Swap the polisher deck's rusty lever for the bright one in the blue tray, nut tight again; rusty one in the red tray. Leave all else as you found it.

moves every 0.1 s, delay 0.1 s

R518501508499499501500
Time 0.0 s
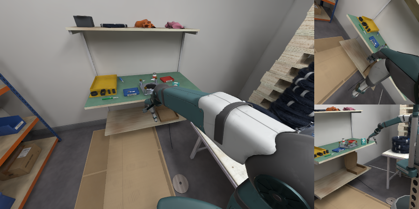C538 R495605365507600503450501586096t515488623i521606624m504606625e554535263 E510538

B500500503
B500500513
B500500526
R516501507 B500500539
R516501507 B500500550
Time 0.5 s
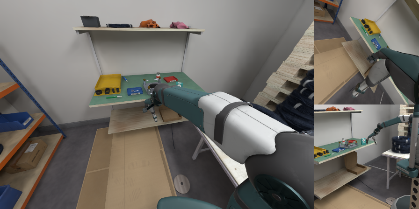C538 R496605365507600503450501586096t515488623i521606624m504606625e554535263 E510538

B500500561
R517501508 B500500569
R517501507500499502500 B500500574
B500500578
B500500580
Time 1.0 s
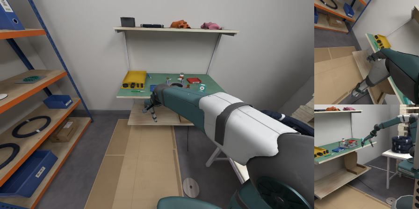C538 R495605364507600503450501586096t515488623i521606624m504606625e555534262 E510538

B500500579
B500500576
B500500570
B500500563
B500500553
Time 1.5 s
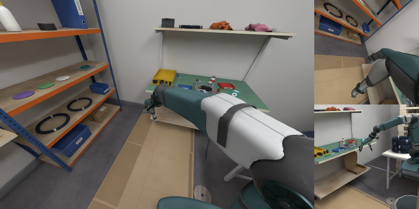C538 R496605364507600503450501586096t515488623i521606624m504606625e556534260 E510538

B500500542
R505503510 B500500530
B500500519
B501500506
R493510515 B506500499
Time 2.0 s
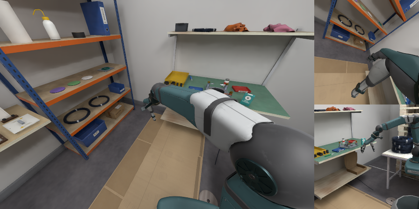C537 R489604373505600504449499586096t515488623i521606624m504606625e538537276 E510538

B513500496
B521500496
B529500495
B536500495
B543500494
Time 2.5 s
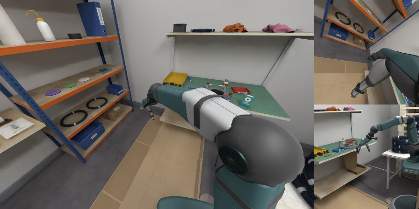C537 R488607376506600503449501586096t515488623i521606624m504606625e536539280 E510538

B552500498
B557500496
B560500491
B563500488
B566499488
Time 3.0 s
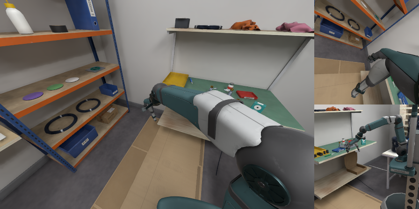C538 R494606367507600503449501586096t515488623i521606624m504606625e549535262 E510538

B569499487
B572499488
B574499489
B574499489
B576499490
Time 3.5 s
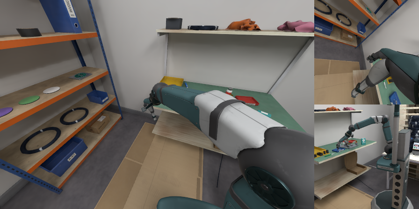C538 R493606367507600503449501586096t515488623i521606624m504606625e547535260 E510538

B575499490
B573499491
B570499491
B567499491
B563499492
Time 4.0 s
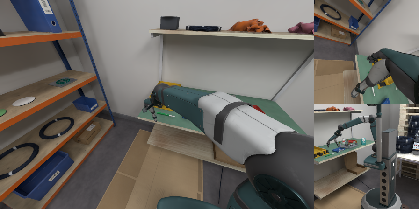C538 R494605365507600503449501586096t515488623i521606624m504606625e550534258 E510538

B558500493
B552500492
B546499492
B541500495
B535500498
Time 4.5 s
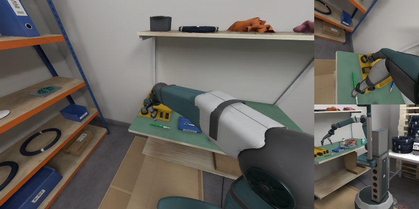C538 R492605367506600503449501586096t515488623i521606624m504606625e545535263 E510538

B527500498
B520500497
B512500498
hold
R500501499
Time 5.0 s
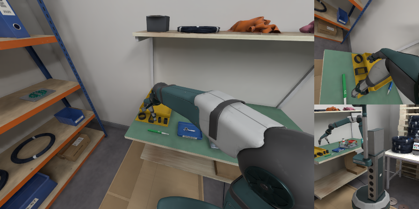C538 R492605367506600503449501586096t515488623i521606624m504606625e545535265 E510538

hold
hold
hold
hold
E497501
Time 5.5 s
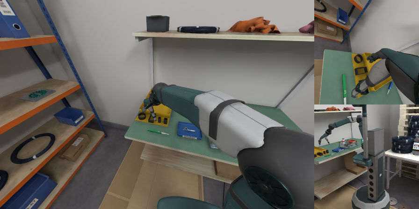C538 R492605367506600503449501586096t515488623i521606624m504606625e545535265 E510538

E479505
E449511
E415518
E392523
E388524
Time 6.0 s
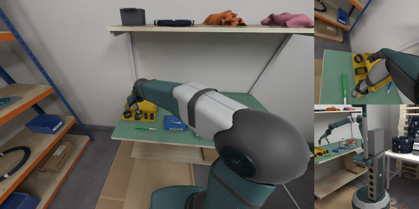C541 R462604362505600504431501573096t515488623i521606624m504606625e536534274 E498541

E404521
E437514
hold
hold
hold
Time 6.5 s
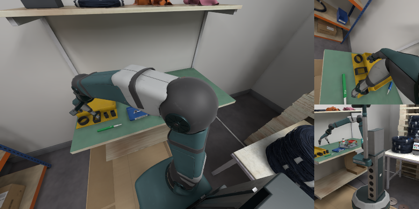C546 R414603337503600506409501540096t515488623i521606624m504606625e516533284 E475546

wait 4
Ri499500500m500495500
Ri497500500m500471496
Ri495500500m501446477
Ri495500500m502446460
Rm502466454
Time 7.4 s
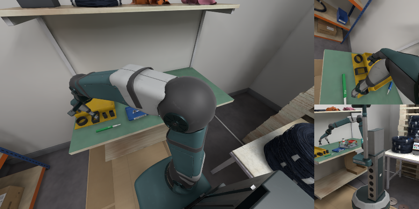C546 R413603336503600506408501540088t515488623i519606624m504578621e516533284 E474546

Rm501488469
hold
hold
hold
hold
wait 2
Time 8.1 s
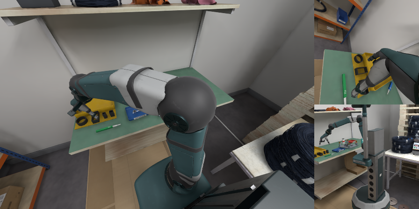C546 R413603336503600506408501540072t515488623i515605624m506544575e516533284 E474546

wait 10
R504501504500502500500t500502501i500496501
R509500509499504501500t500511502i500483502
R517500517498508502500t500511501
R526500525498512503500t500513501i500487501
R535501535497517504500i500490500
R542501541497520504500t500505499i500490500
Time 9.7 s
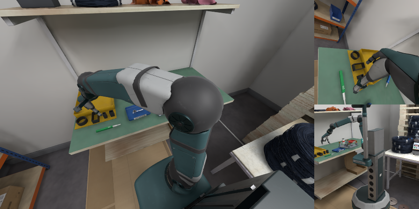C546 R420602342501600503413499550053t515498625i515589626m506544575e519532283 E474546

R547501545497522504500t500503498i500491499
R549501546497523505500t500507499i500496499
R552501545497524505500t500510500i500495500
R554501544498524506500t500511500
R557501541498524506500t500504500i500495500
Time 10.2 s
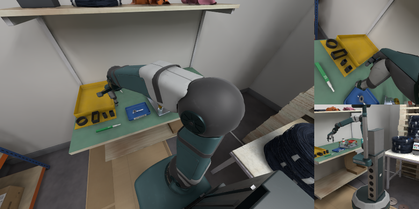C546 R441602363492600498439497579037t515509624i515578625m506544575e525531281 E474546

R559501538498524506500t501519497i502479495m500500497
R561501534499524506500t500503500i499500500m501500500
R563501531499524506500t500505500i500497500
R565501526499524507500t499495501i499511502m500500502
R567501522500525507500
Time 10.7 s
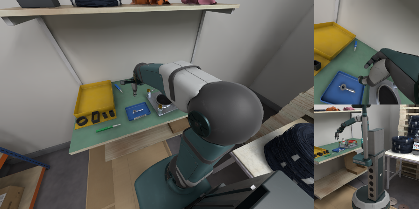C546 R469602381479598500478495597020t516521624i515570625m507544574e529531278 E474546

R568501517500524507500
R569501514500524507500
R570501510501524507500
R570502506501524507500
R570501502501524507500
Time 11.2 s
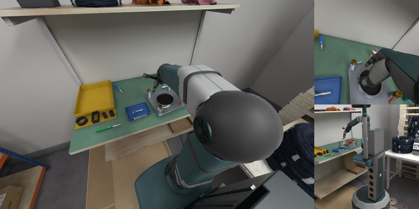C546 R501602390468594511522496597025t515519624i515575625m506544575e530531272 E474546

R570502499502524506500
R569501497502524506500
R566501496502523506500
R558502495502520505500
R548502495502516503500
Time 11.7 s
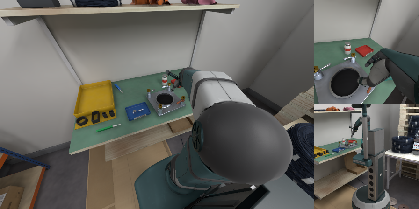C546 R534602391464589528561499579026t515519624i515575625m506544575e528532267 E474546

R535501497502511502500
R523501498501507501500
R513501499
R506501499500501500500
hold
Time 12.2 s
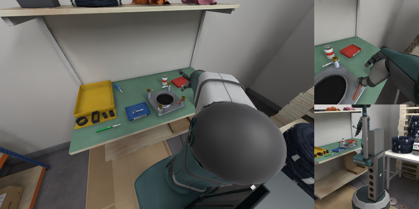C546 R549602390466587537574500567026t515519624i515575625m506544575e527532267 E474546

hold
hold
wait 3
R500502500
hold
hold
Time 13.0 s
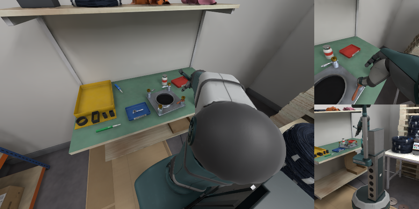C546 R549602390467587537574500567026t515519624i515575625m506544575e527532268 E474546

hold
R500507499
R500514498
R501523496500501500500
R502529494
R502526494500501500500
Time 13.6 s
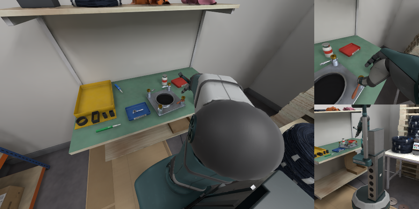C546 R549607389467587537574500567026t515519624i515575625m506544575e527532269 E474546

R501519496
R501510498
hold
hold
hold
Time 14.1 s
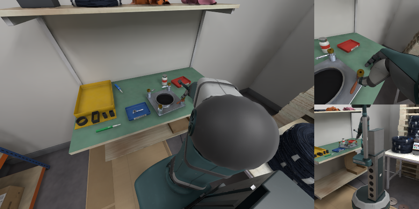C546 R550615387467587537575500566026t515519624i515575625m506544575e528531271 E474546

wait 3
R500505503
R500510506t500502500
R501516509t500507499i500495499m500500499
R501518509t500502500i499500500
R500517507t500507499i500494499
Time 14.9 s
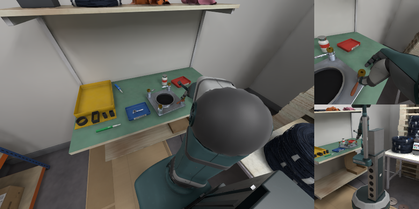C546 R550619390467587537575500566021t515522624i515573625m506544574e529531275 E474546

R500513503t500498501i500501501
R500507501t500498500m500500501
hold
R500501500500500500500t500498500
hold
Rt500505500i500494499
